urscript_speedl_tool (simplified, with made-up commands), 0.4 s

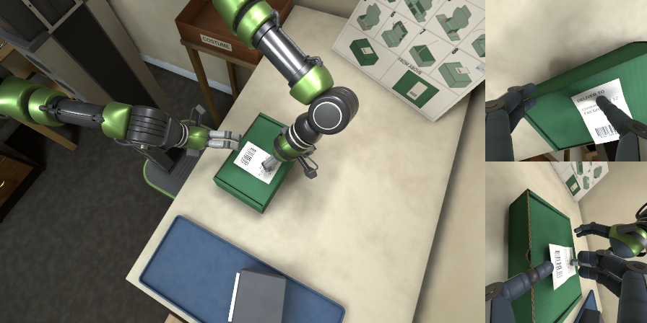R -60 582 278, 91 41 0, 38 -87 -32, 31, tips 0 -25 130, 12 23 131, -12 23 131. L 66 612 244, -1 99 12, -90 4 -43, 90, tips 0 55 146, 12 -53 146, -12 -53 146. Base. Camera 706, -8 93 37, 100 9 0

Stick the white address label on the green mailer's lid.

right: speedl(in_tool([-0.097, 0.045, -0.090, 0.00, 0.00, 0.00]), a=5)
right: rq_move(133)
right: set_thumb([0.000, -0.015, 0.017])
right: set_index([0.000, 0.015, 0.018])
right: set_middle([0.000, 0.012, 0.018])
left: speedl(in_tool([-0.028, 0.019, -0.006, 0.05, 0.07, -0.02]), a=5)
left: rq_move(73)
left: set_thumb([0.000, -0.003, -0.001])
left: set_index([0.000, 0.000, 0.000])
left: set_middle([0.000, 0.000, 0.000])
set_base([0.000, 0.000, 0.000])
